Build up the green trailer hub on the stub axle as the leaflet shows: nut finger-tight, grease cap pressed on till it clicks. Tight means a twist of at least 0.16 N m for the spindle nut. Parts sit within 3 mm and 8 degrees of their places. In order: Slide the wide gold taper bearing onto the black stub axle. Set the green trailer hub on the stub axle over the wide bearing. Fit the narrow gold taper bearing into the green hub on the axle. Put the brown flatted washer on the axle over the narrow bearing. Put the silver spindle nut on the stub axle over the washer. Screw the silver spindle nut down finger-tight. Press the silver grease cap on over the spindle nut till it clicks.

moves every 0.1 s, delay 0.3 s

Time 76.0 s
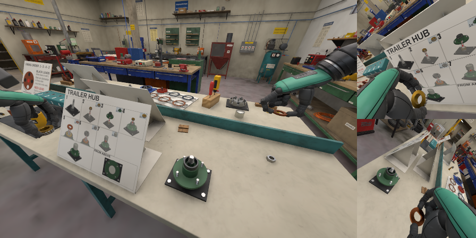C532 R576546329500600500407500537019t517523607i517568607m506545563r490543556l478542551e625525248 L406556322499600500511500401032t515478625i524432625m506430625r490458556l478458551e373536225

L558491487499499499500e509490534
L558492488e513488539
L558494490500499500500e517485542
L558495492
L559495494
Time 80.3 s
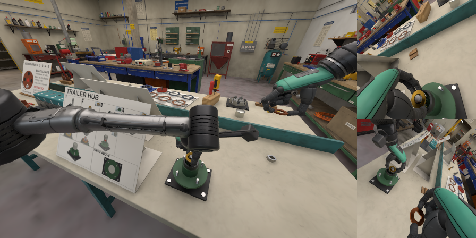C532 R576545328500600500407500537019t517523607i517569608m506545563r490543556l478542551e625525248 L514580316500600500505500400032t515478625i524432625m506430625r490458556l478458551e428529287

hold
Lt500484496i499507499r500499500
Lt500488497i499505499m500505498
L500500500t500496500i500502500m500502500r500500499
L500499500t500501500i500499500m500499500r500501500
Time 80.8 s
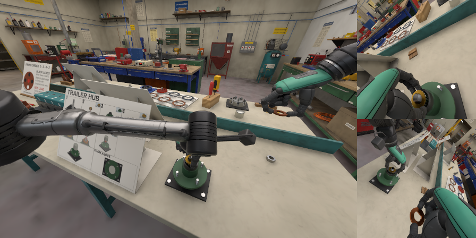C532 R576546329500600500407500537019t517523607i517569608m506545563r490543556l478542551e625525249 L514582316500600501505501400032t516478625i524432625m506431625r490458556l478458551e428530287

L500498500t500501500i500498500
Lt500501500i500498500m500498500
L500497500t500502500i500498500m500497500
L500496500t500505500i500494500m500494500r500500502l500501501
L500491500t500506500i500491500m500492500r500501504l500501503
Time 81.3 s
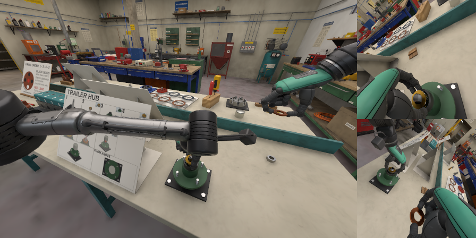C532 R576546329500600500407500537019t517523607i517569608m506545563r490543556l478542551e625525248 L514581316500600500505500400037t516481625i524430625m507429625r490458556l478458550e428529287

L500484500499500500500l501502506
L500472499t500502500r500501506
L500463499
L500460499r500500504l500500502
L500464500r500500502l500500502
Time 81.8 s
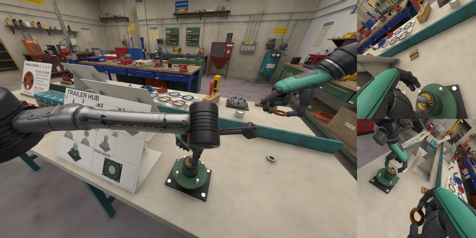C532 R576546329500600500407500537019t517523607i517569608m506545563r490543556l478542551e625525248 L514577316500600500505500400051t515487625i524421625m507421625r490459560l479460555e428528287

L500472500r500500502
L500481500l500500502
L500490499r500500501e500492498
hold
hold
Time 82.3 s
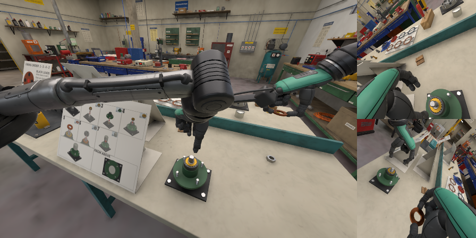C532 R576546329500600500407500537019t517523607i517569608m506545563r490543556l478542551e625525248 L514560316500600499505499400052t515487625i524420625m507420625r490460565l479461558e429522286

hold
Ri502491496
B497498505
B492495515
B487491527
B482487537
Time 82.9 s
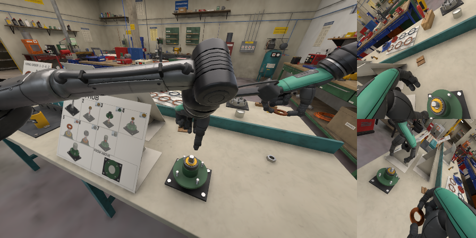C532 R576545328500600500407500537019t517523607i517569608m506545563r490543556l478542551e625525248 L514558316500600500505500400052t515487625i524420625m507420625r490460566l478461559e429519285

B477483547
B472480556
B468477564
B465474571
B463472578
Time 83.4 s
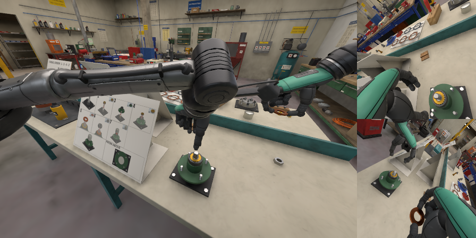C532 R576545328500600500407500537019t517523607i518568607m506545563r490543556l478542551e625525248 L514558316500600499505499400052t515487625i524420625m507420625r490460566l478461559e429519285

B461470582
B460469584
B459469585
B460469585
B460470583
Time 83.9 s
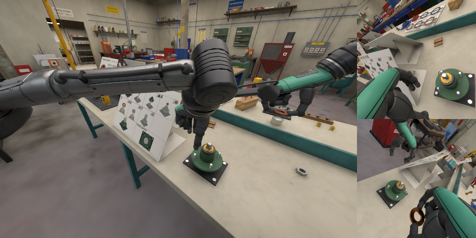C532 R576545328500600500407500537019t517523607i518568607m506545563r490543556l478542551e626525250 L514558316500600499505499400052t515487625i524420625m507420625r490460566l478461559e429519281

B462471579
B464473574
B467475568
B471478561
B475482552
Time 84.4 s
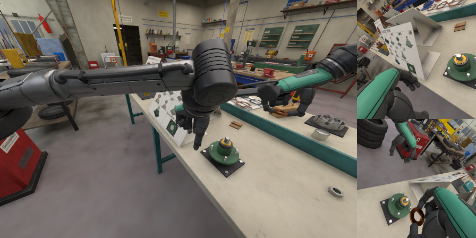C532 R576545328500600500407500537019t517523607i518568607m506545563r490543556l478542551e625525249 L514558316500600500505500400052t515487625i524420625m507420625r490460566l478461559e429519285

B479486542
Rt502507498i501492497 B484490531
B490493520
B496497509
hold
